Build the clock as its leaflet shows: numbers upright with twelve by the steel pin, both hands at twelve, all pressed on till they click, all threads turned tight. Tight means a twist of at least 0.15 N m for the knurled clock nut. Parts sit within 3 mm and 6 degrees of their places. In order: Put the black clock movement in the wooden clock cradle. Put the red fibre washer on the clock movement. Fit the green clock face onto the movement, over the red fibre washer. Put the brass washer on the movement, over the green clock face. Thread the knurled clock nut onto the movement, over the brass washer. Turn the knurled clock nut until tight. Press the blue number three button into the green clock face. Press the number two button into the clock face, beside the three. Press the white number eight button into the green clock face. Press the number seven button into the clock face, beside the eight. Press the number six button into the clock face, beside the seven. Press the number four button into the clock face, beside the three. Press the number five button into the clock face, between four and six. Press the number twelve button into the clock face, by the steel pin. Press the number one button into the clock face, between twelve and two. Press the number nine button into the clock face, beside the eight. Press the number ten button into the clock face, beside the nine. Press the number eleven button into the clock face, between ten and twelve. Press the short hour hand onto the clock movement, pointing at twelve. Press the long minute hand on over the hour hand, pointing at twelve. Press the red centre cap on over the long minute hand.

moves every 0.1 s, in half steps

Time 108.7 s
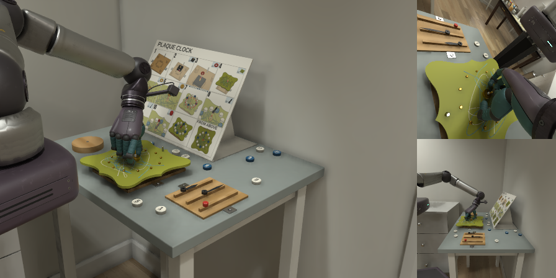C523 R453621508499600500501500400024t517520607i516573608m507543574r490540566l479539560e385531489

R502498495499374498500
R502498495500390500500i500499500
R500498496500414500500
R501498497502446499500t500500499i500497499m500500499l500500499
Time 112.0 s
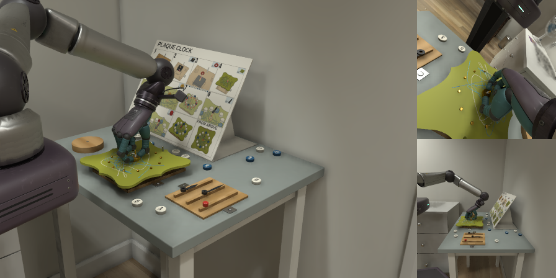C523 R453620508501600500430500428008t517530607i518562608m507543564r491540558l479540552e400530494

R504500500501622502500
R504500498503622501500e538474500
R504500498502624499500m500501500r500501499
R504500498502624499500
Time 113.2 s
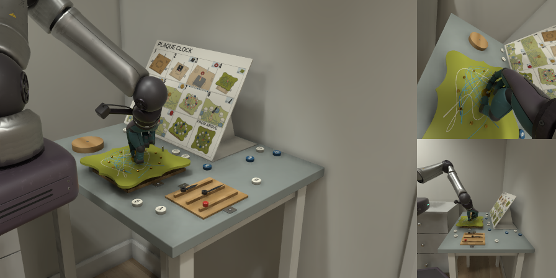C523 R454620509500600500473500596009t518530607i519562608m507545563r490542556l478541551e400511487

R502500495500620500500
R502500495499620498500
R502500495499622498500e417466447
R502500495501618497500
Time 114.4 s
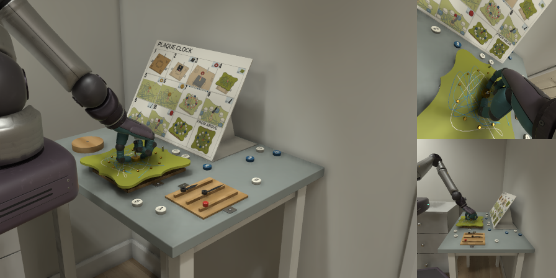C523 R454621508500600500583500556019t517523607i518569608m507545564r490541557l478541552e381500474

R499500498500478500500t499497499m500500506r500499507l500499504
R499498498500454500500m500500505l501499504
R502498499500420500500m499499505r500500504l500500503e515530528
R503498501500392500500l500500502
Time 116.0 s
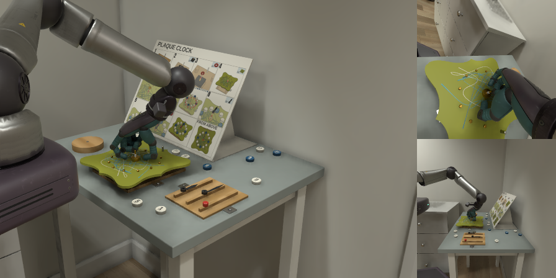C523 R453621509501600500400501499025t516520606i516575607m506544574r490540566l479539560e408525494

R499500498498364501500
R498500496498368501500
R498498496498386501500i500499500
R498498496500410500500t500501500e451520495
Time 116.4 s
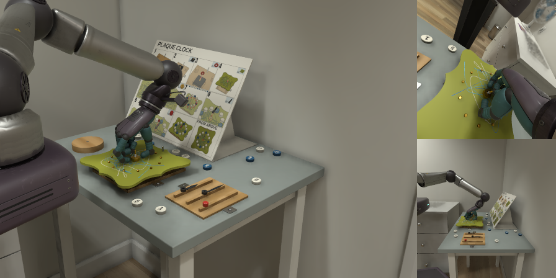C523 R453621508500600500422500437019t516523606i517570607m506544574r490540566l479539560e401531494

R499498498500444500500t501500500i500498500l500500499
Rt501500500i500499500
hold
Ri500501500
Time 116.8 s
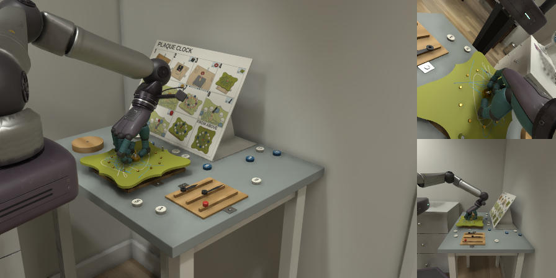C523 R453621508500600500446500416018t517524606i517569607m506544574r490540566l479539559e397532493

hold
hold
R501498497
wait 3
R500498496t500505500i500495500
hold
Ri500495500
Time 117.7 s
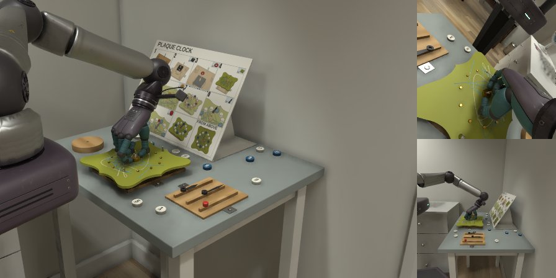C523 R453621508500600500446500416013t517527606i517567608m506544574r490540566l479539559e396532493

Rt500502500i500495500
Rt500497500i501495500
Ri501497500
R499498498500504500500t500504498i501496497m500500499r500500499
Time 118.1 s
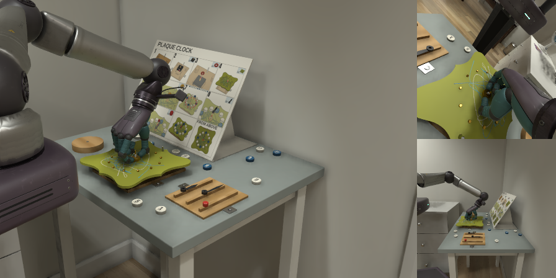C523 R453621508500600500446500416012t517527606i518563608m506544574r490540566l479539559e396532493

R500498500500518500500t501510497i501493496m500500497r500500497l500500497
R502498499500536500500l501500497
R502498499500564500500t501509497i501491496m500500497r500500497
R502500499502584499500m500500497r500500497l501501497
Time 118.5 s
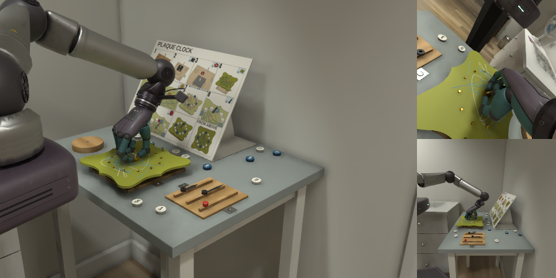C523 R453620508500600500436500423009t517529606i518563608m506544571r490540563l479539557e400531494

R502500499500600500500t501510496i502488494m500500497
R502500499500604500500t501512495i503486493m500500497r500500497l500500498e538482502
R502500499501606502500t501514493i503484491m500500497r500500497l500500498
R504500498503606501500t501516492i503482490m500500497
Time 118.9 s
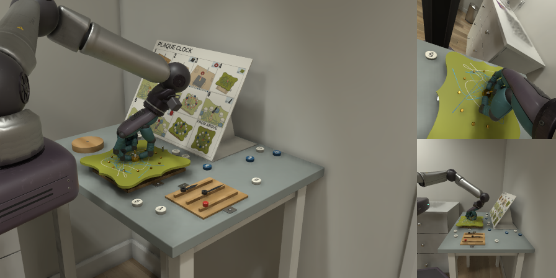C523 R453620508500600499405500468009t517530606i518563608m506544567r491540560l479539554e406528494

R504500500502606499500t502518491i504481489m500500497r499501498l500501498
R504500498500608500500i504480488m500500497
R504500498500608500500t503518490m500501498r500501499l500501499e494468489
R504500498502606499500r500501499l500501499
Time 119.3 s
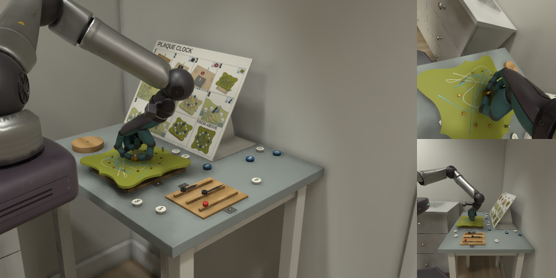C523 R453620509500600500407500536009t517530607i518563608m506544563r490541557l479540552e408522493

R505500497502606499500
R505500497502606499500e468464483
R505500497500606500500r500501499l500501500
R505500497500606500500
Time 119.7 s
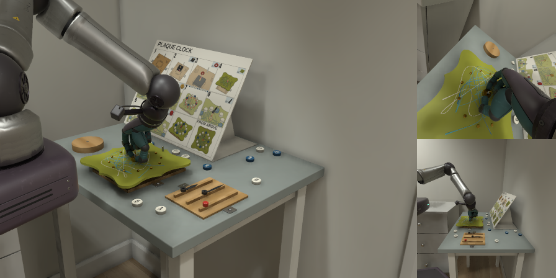C523 R453620509500600500444500583009t518530606i518563608m506545563r490542557l478541551e403516490

R505500497500606500500e440466473
R505500497499604498500
R504500495499590498500
R502500495499574498500
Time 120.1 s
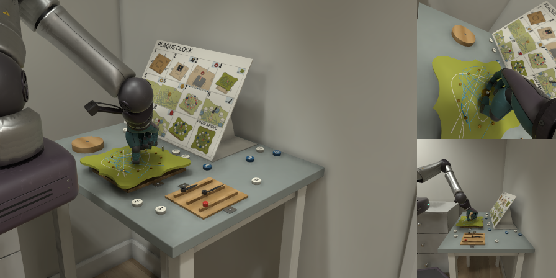C523 R454620509500600500499500600008t515530606i518562608m506545563r490542556l478542551e394510485

R502500495501562497500e452484474
R502500495502556499500
R502500495500554500500e457488476
R502500495500550500500
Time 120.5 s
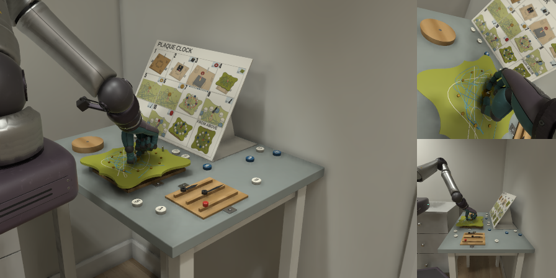C523 R454620508500600500529500596008t513530607i518562608m506545563r490542556l478542551e387507481

R502500495499536498500
hold
hold
R503500494500504500500
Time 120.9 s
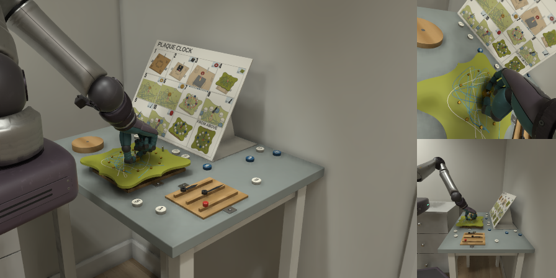C523 R454620508500600500546500589008t512531607i518562608m506545563r490542556l478542551e383506479

Rt508518490i504482489r499501500
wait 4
Rt509518490
hold
hold
Rt505510495i502490495
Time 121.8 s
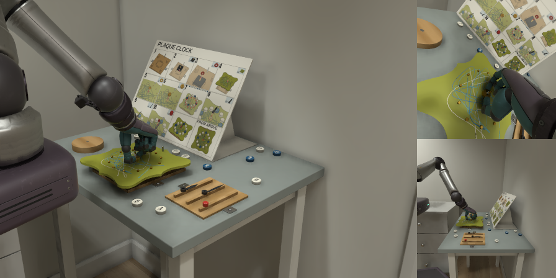C523 R454620508500600500547500588008t513531607i518562608m506545563r489543556l478542551e383506479

Rt499500500i500499500
Rt499498500i499502500
Rt499495500i499504500
Rt501492500i499508499m500499503r500499502l500499501
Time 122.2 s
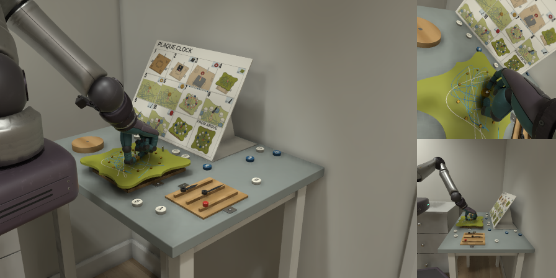C523 R454621508500600500548500588013t512527607i518565608m506545563r489543556l478542551e383506479

Rt503495500i499507499m500500506r500500504l501498505
Rt504498500i500503500m500500506r500499504l500499503
Rt503501500m500500506l501498505
Ri500499500m500499505r501497504l501499504
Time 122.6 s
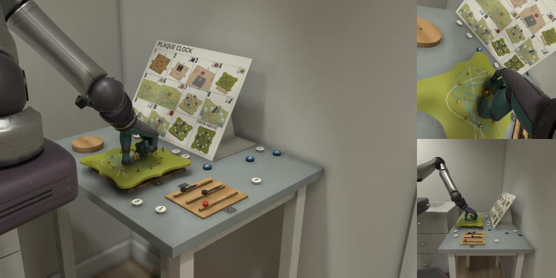C523 R454621508500600500548500588019t516524607i517570608m506544570r490542561l478540555e383506479

Rm500499504l501499504
Rt501500500m500500502r500499503
Rr500500502
hold
Rr500501501
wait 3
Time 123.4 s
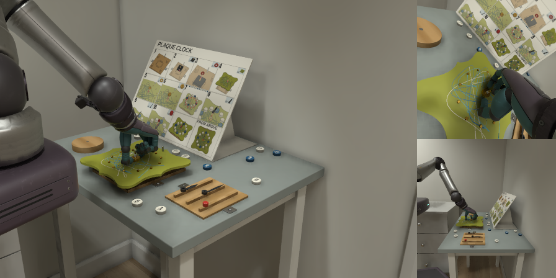C523 R454621508500600500547500588018t517524607i517570608m506544574r490540566l479539559e383506479

hold
R500498500500480500500
R499498503500456500500
R502498504500422500500e551526536
R501500502500398500500
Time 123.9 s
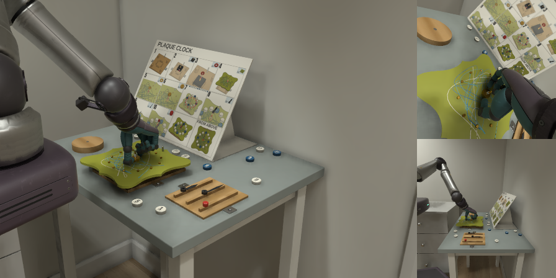C523 R454621509501600500528500596018t517524607i517570608m506544574r490540566l479539559e387507482

R500500500501382502500e579540548
R499500498501378502500
R500498496501394502500
R500498496499416503500e549532523
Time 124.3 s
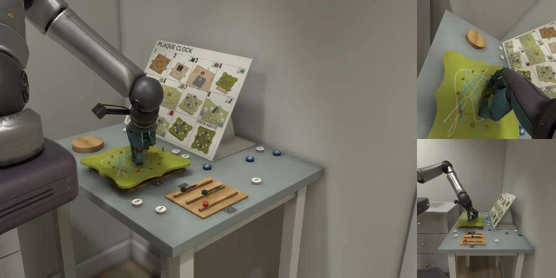C523 R454621509501600500470500596018t517524607i517570608m506544574r490540566l479539559e400514488

R500498496499448503500
hold
hold
R501498497
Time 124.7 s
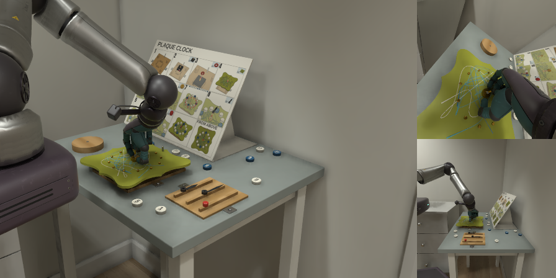C523 R454621509500600500443500582018t517524607i517570608m506544574r490540566l479539559e403516490

hold
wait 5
R499498498t501505500i501495500
hold
Ri500495500
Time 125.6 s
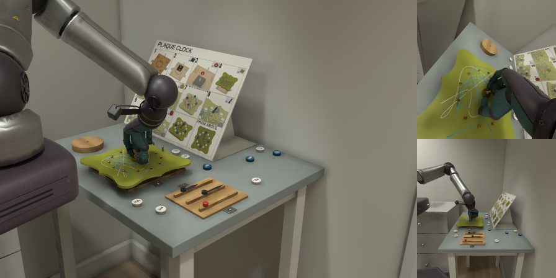C523 R454620509500600500444500583013t518528607i518566608m506544574r490540566l479539559e403516490

Ri500495500
Rt499497500i500495500
Ri500495500
Rt500503498i501497498
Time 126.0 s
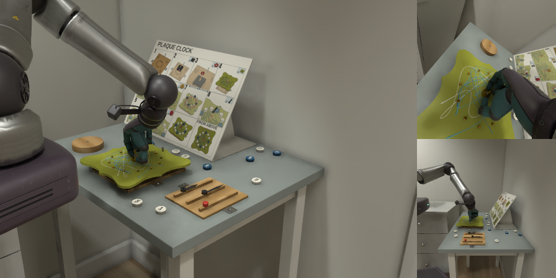C523 R454620509500600500443500583012t517526607i518562608m506544574r490540566l479539559e403516490

Rt501512495i502490494m500500498r500500498l500500498
Rt502518492i503485490m500500497r500500497
Ri503485491m500500497l501500497
Rt501518492i502482490m500500497r500500497
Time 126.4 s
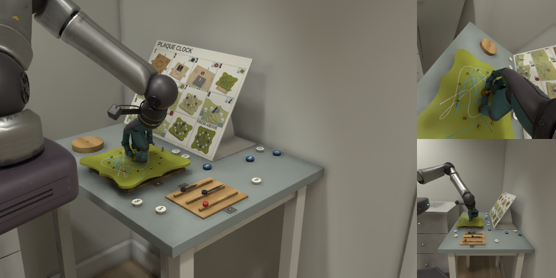C523 R454620509500600500444500583009t519529606i523562608m506544571r490540563l479539557e403516490

R497500495500508500500t500520490i499480487m500500497r500500497l501501498
R498500496502522499500t501519490m500500497l500500498
R501500497502540499500m500500497r500500497l500500498
R501500497500554500500m500500497l500500498e470484487
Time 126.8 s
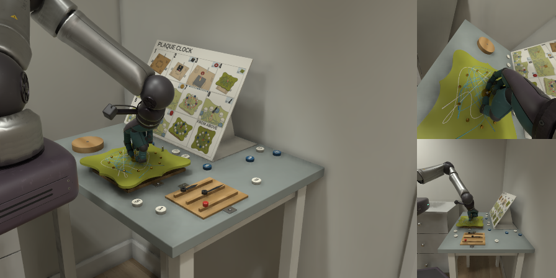C523 R454620509500600500453500588008t515530607i519562608m506544567r490540560l479539554e402515489

R501500497500562500500
R503500496500566500500t506519489m500500497r500501498l500501498
R503500496502558499500
R504500498502548499500
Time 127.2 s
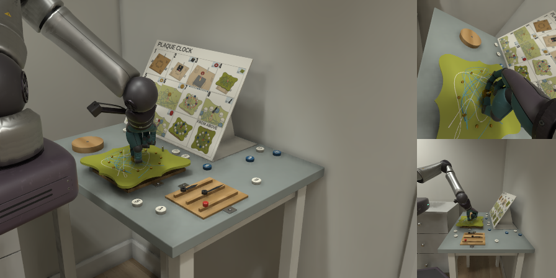C523 R453620509500600500485500599007t512531607i520562608m506544564r491541557l479540552e396511486

R504500498500540500500t509519489i502481488m500501499r499501499l500501499e468492488
R504500498500538500500
R504500498500538500500
R505502497500536500500t510519489r500502499
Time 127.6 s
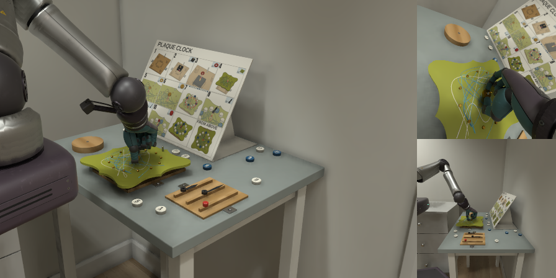C523 R453620509500600500506500600008t511531607i519562609m506545563r490542556l478541551e391509484

R505502497500526500500
hold
hold
Rt512519489
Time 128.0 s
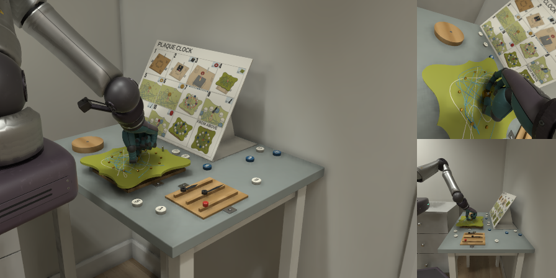C523 R453620509499600500516500599008t511531607i519562609m506545563r490543556l478541551e390508483

hold
hold
hold
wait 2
Rt507510495i501490495
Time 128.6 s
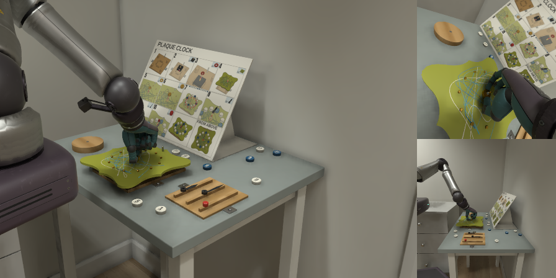C523 R453620509500600500516500599008t512531607i519562609m506545563r490543556l478541551e390508483

Rt499500500i500499500
Rt500498500i500502500
Rt498495500i500504500
Rt500492500i499509499m500499503r500499502l500499501
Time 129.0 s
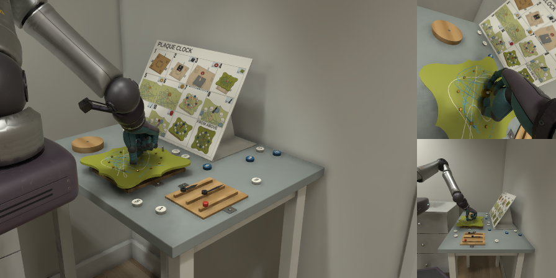C523 R454621508500600500517500598011t512528607i518564609m506545563r490543556l478541551e390509483

Rt503494500i499507499m500499506r500496504l501497503
Rt504498499i499503499m500500506r500499505l501498505
Rt504501500m500500506r500499503
Rm500500505r500501504l500500502
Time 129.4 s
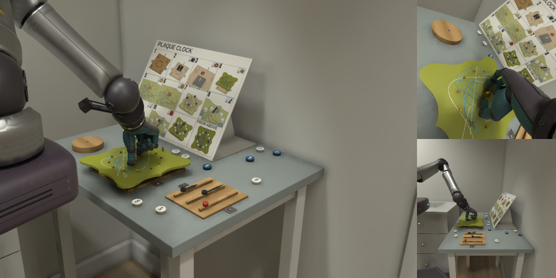C523 R454621509500600500518500598019t516523607i517570608m506544571r490541561l479539556e390509483

Rm500500504r500501503l500500502
Rr500500503
Rl500500502
Rm500500501
Rr500499501l501500502
Rr500499501
Rr500499501l500500501
Rr500500501
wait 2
